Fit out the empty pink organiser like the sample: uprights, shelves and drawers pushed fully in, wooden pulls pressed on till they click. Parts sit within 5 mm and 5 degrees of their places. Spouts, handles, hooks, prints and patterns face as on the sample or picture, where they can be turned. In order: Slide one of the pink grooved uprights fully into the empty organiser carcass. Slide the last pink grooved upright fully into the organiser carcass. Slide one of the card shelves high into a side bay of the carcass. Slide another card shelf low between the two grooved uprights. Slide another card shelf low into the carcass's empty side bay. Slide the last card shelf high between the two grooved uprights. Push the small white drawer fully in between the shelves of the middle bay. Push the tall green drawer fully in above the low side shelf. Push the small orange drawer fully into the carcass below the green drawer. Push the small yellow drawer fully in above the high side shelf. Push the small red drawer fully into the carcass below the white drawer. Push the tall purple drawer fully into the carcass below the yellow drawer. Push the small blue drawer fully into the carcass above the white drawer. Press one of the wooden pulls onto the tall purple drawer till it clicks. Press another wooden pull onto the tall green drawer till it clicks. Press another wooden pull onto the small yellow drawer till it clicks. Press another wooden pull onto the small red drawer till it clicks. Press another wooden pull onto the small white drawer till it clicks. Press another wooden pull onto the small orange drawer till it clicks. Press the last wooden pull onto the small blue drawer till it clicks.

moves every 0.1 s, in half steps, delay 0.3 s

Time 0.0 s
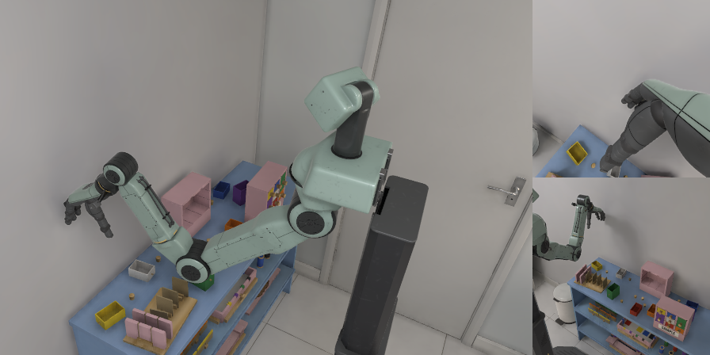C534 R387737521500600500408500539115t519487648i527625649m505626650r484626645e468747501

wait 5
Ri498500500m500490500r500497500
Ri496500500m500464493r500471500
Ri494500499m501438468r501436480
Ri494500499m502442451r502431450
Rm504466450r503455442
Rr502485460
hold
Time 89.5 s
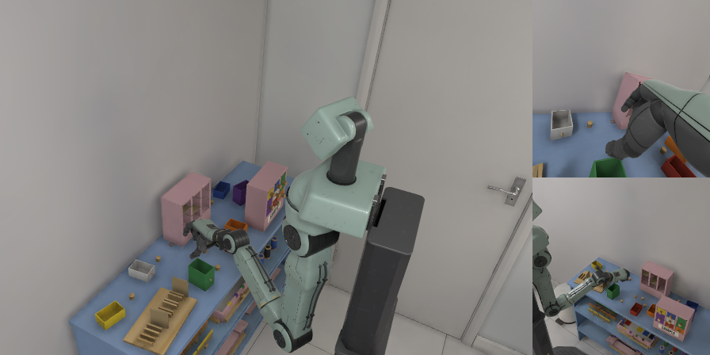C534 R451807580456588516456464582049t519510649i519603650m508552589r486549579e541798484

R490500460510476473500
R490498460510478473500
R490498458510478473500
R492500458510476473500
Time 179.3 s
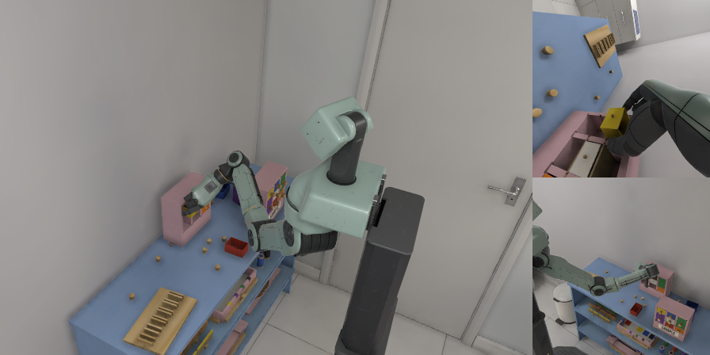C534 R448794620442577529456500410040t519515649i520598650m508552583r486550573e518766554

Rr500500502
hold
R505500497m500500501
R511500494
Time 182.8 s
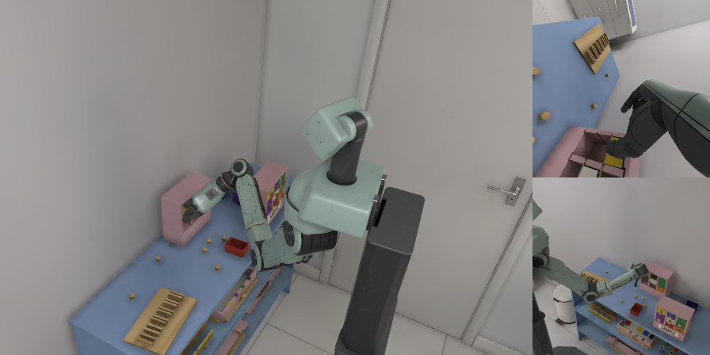C534 R453792608448578536442499419045t519511649i520599650m508552590r487548579e522779540

R514508502496536497500
R512508502496536497500
R512508502496536499500
R512508502498536500500
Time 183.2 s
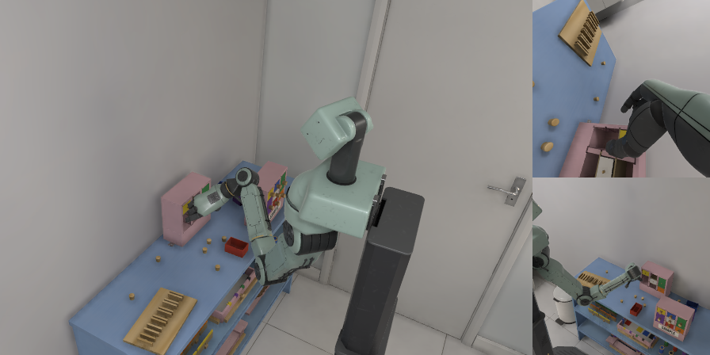C534 R457794608461580546421497438045t519512649i520600650m508552590r487548579e525785532

R512508502498534498500
R512508502496534497500
R512508502496536499500
R510508503498536500500
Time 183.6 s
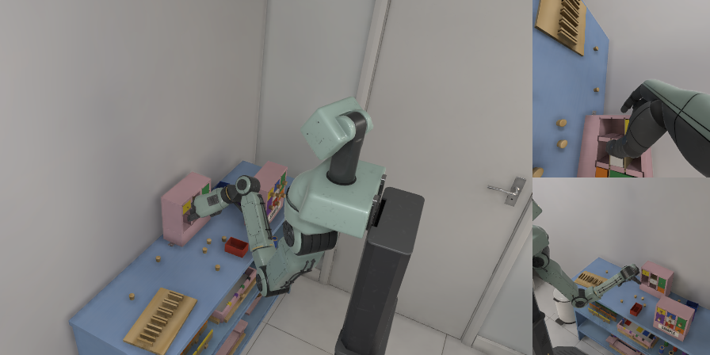C534 R461796609478582553406497465045t519512649i520600650m508552590r487548579e527789524

R512508504498536500500
R512506504498536500500
R512508504498536498500
R511508506498536498500
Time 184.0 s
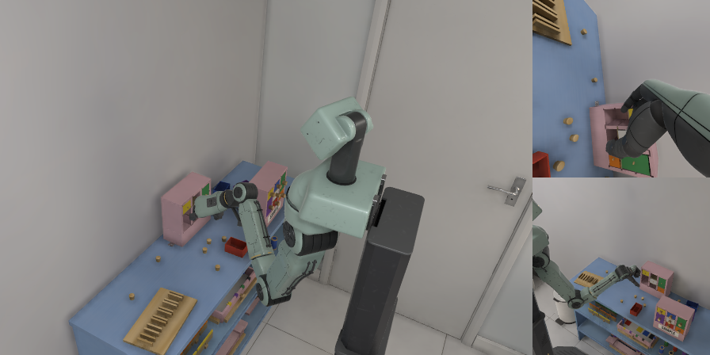C534 R464798610491583555401497489045t519512649i520600650m508553590r487548579e527791518

R512510504498536500500
R512510504498536500500
R512508504498536500500
R511508506498536500500
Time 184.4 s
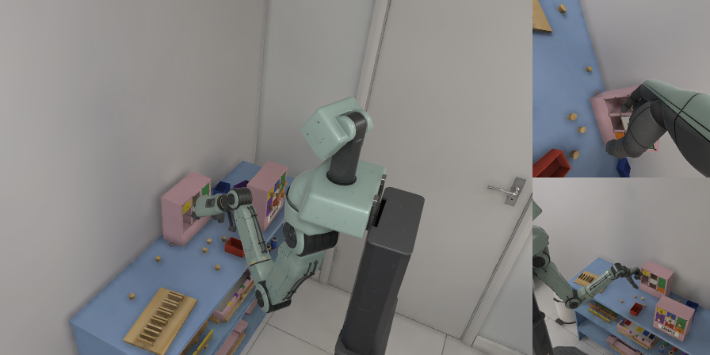C534 R467800611507584553402498517045t519512649i520600650m508553590r487548579e527793513

R513510506498536500500
R513510506498536500500
R514510504498536500500
R512510504498536500500
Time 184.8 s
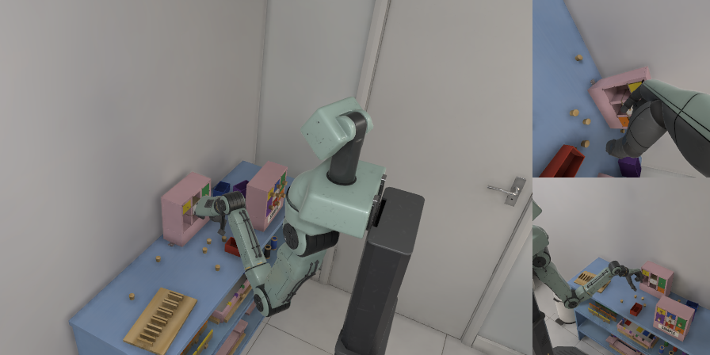C534 R471802612521585547410498544045t519512649i520600650m508552590r487548579e525793511

R513510506498536498500
R513510506500534498500
R513510506500536500500
R512510504498536500500
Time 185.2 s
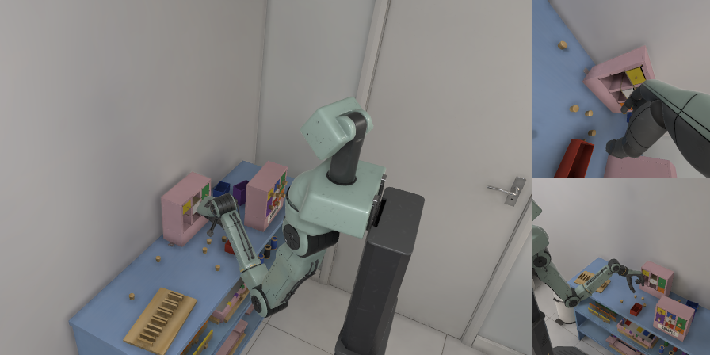C534 R474805613534586538426499567045t519512649i520600650m508552590r487548579e523793511

R513510506498536500500
R513512506500536500500
R513512506500536500500
R514512504500536500500
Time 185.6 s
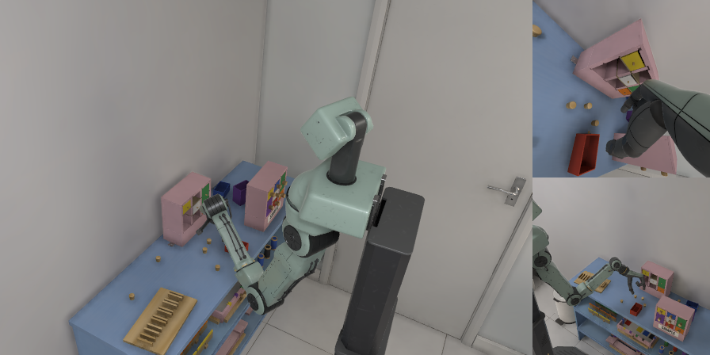C534 R478807614543587526448500585045t519512649i520600650m508553590r487548579e519792513

R514510504500536500500
R514512504500534500500
R515512506500534500500
R515512506498536500500
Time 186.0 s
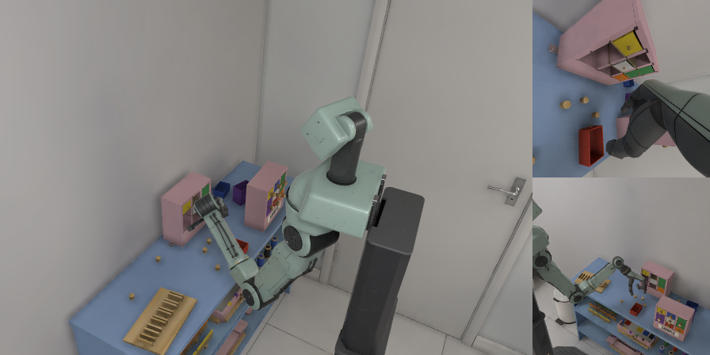C534 R481810614548587513473500596045t519512649i520600650m508552590r487548579e515789516

R516514504498536498500
R516516504500536498500
R514516504500536500500
R516516504500536500500
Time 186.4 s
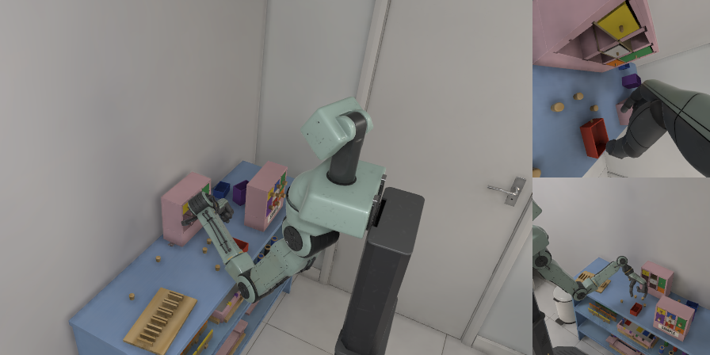C534 R485813615550587499501500600045t519512649i520600650m508553590r487548579e511786521

R516520504500534500500
R514524504500532500500
R510522503500526500500
R506518503500516500500
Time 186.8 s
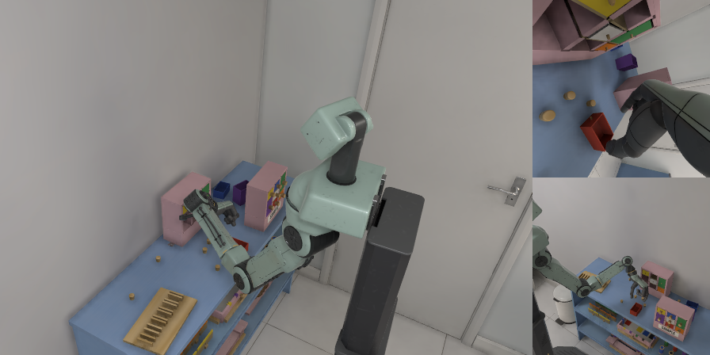C534 R488817615548587486528500596045t519512649i520600650m508553590r487548579e508782527

R504512501500508500500
hold
hold
hold
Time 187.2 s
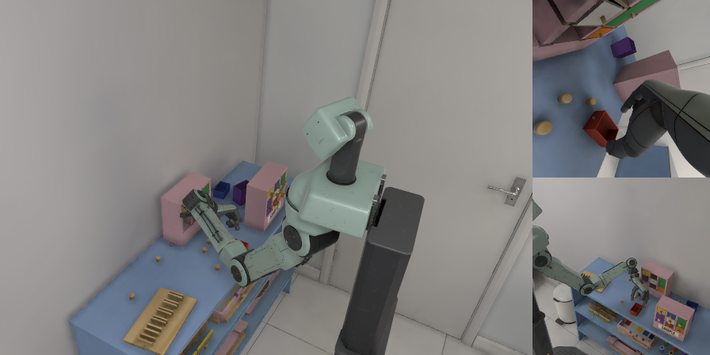C534 R489821615545587479541500591045t519512649i520600650m508552590r487548579e506780530

hold
R500510500
R500522500
R500536500
R500544500
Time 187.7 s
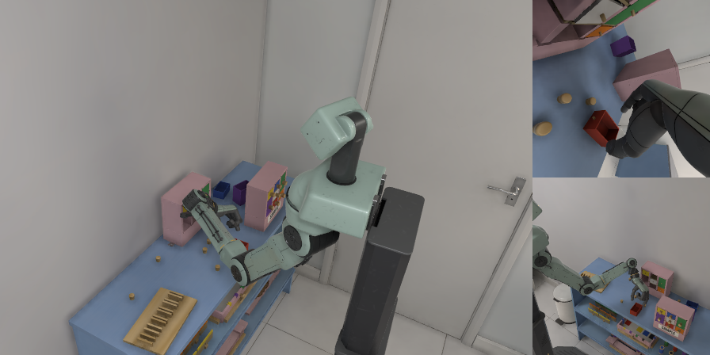C534 R489822615545587479541500591045t519512649i520600650m508553590r487548579e506780530

R500544498
R498536500
R498526500
R500514500
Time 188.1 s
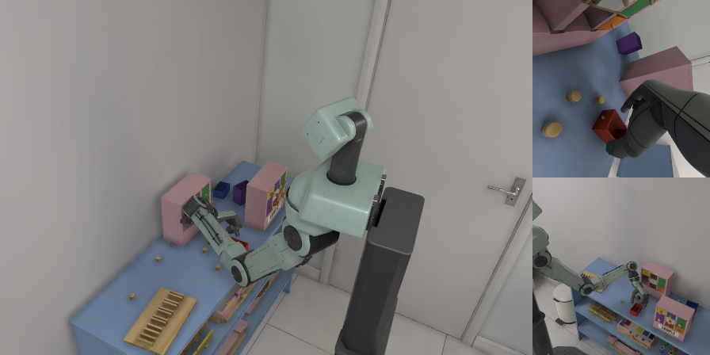C534 R490831615546586479541500591045t519512649i520600650m508553590r487548579e506780530

R500506500
hold
hold
hold
